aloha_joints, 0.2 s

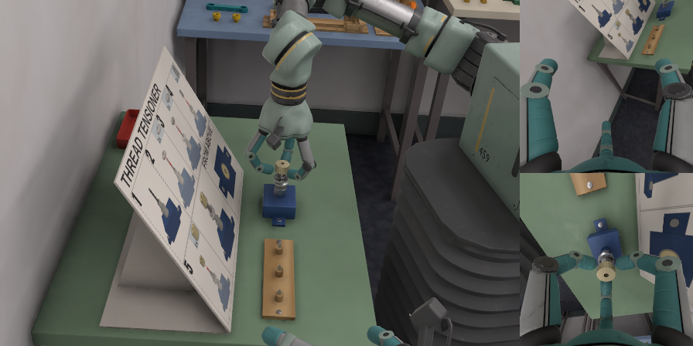R joints 111 33 -103 113 -105 99 -78, 438 -128 83, 0 0 -100, 57 -82 0, 31, tips 0 -23 133, 21 12 132, -21 12 133. L joints -25 126 -8 82 2 75 144, 514 415 207, 45 -77 -44, -85 -52 4, 142, tips 0 82 147, 71 -41 147, -71 -41 147. Torso joints 266. Base. Camera 679 816 742, -17 -81 -56, -98 17 5
[-0.433, 2.192, -0.142, 1.424, 0.043, 1.316, 2.508, 1.00, 0.000, 0.082, 0.147, 0.071, -0.041, 0.147, -0.071, -0.041, 0.147, 1.934, 0.578, -1.791, 1.972, -1.830, 1.731, -1.369, 0.22, 0.000, -0.023, 0.133, 0.021, 0.012, 0.132, -0.021, 0.012, 0.133, 0.266, 0.000, 0.000, 0.000]

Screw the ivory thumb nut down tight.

[-0.433, 2.192, -0.142, 1.424, 0.043, 1.316, 2.508, 1.00, 0.000, 0.082, 0.147, 0.071, -0.041, 0.147, -0.071, -0.041, 0.147, 1.964, 0.577, -1.831, 1.978, -1.797, 1.683, -1.975, 0.22, 0.000, -0.024, 0.132, 0.020, 0.011, 0.132, -0.020, 0.012, 0.133, 0.266, 0.000, 0.000, 0.000]
